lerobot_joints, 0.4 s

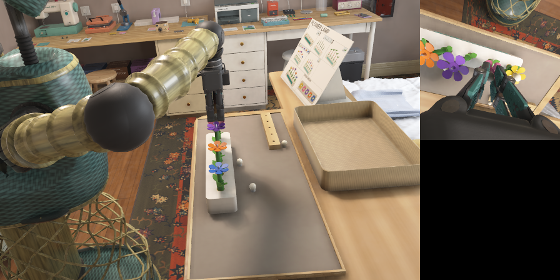R joints 119 41 81 119 114 89 -104, 588 -75 182, 0 0 -100, 0 100 0, 13. Torso joints 506. Base. Camera 615 -1110 673, -4 87 -49, 100 0 -9
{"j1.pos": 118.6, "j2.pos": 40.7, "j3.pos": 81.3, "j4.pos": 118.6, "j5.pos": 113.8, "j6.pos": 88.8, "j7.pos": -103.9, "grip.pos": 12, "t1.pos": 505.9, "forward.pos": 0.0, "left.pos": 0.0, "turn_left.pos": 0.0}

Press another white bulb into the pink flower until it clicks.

{"j1.pos": 118.2, "j2.pos": 40.7, "j3.pos": 81.0, "j4.pos": 118.9, "j5.pos": 113.3, "j6.pos": 88.3, "j7.pos": -103.8, "grip.pos": 0, "t1.pos": 506.0, "forward.pos": 0.0, "left.pos": 0.0, "turn_left.pos": 0.0}
